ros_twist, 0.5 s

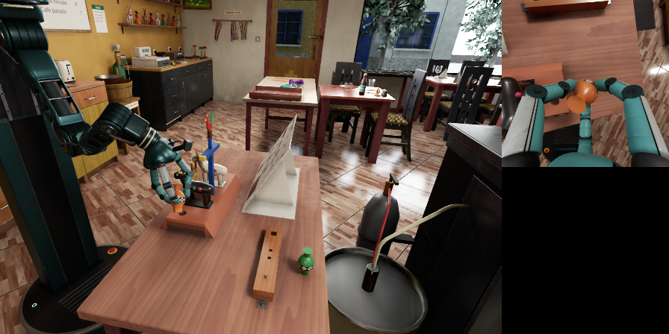R 648 -9 161, 43 -8 -90, -35 -93 -8, 34, tips 0 -25 152, 22 13 152, -22 13 152. Base. Camera 1115 -469 558, -42 79 -44, 88 48 3

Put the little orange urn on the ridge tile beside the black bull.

twist: {linear: {x: -0.092, y: 0.103, z: -0.086}, angular: {x: 0.78, y: 0.40, z: -0.55}}
gripper: {position: 0.020}
thumb: {thumb_x: 0.000, thumb_y: 0.000, thumb_z: 0.000}
index: {index_x: 0.000, index_y: 0.000, index_z: 0.000}
middle: {middle_x: 0.000, middle_y: 0.000, middle_z: 0.000}
cmd_vel: {linear: {x: 0.000, y: 0.000}, angular: {z: 0.000}}
